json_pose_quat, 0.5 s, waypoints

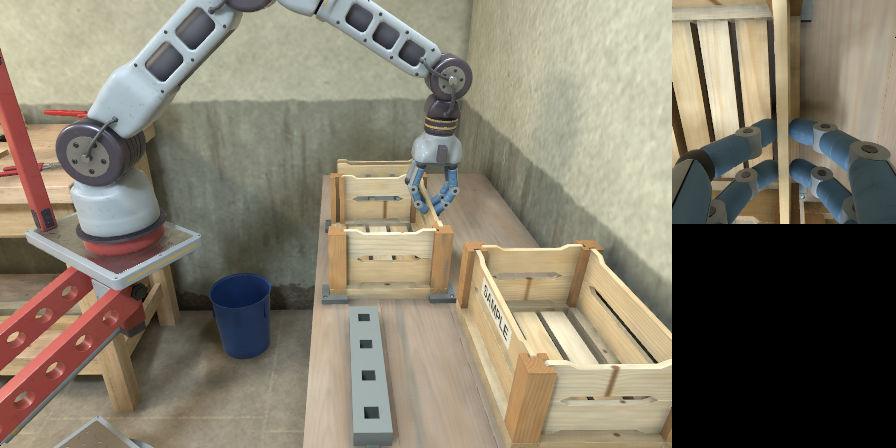R 652 -532 121, -3 4 -100, 57 -82 -5, 7, tips 18 -11 146, 18 12 146, -18 11 147, -18 -12 146. Base. Camera -168 -869 522, 73 51 -46, 57 -82 -1
{"arm": {"position": [0.652, -0.532, 0.121], "rotation": [0.025, -0.954, -0.298, 0.008], "gripper": 0.007, "thumb": [0.018, -0.011, 0.146], "index": [0.018, 0.012, 0.146], "middle": [-0.018, 0.011, 0.147], "ring": [-0.018, -0.012, 0.146]}, "base": [0.000, 0.000, 0.000]}

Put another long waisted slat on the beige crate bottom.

{"arm": {"position": [0.652, -0.531, 0.129], "gripper": 0.012, "thumb": [0.018, -0.014, 0.146], "index": [0.018, 0.015, 0.146], "middle": [-0.018, 0.014, 0.147], "ring": [-0.018, -0.014, 0.146]}}
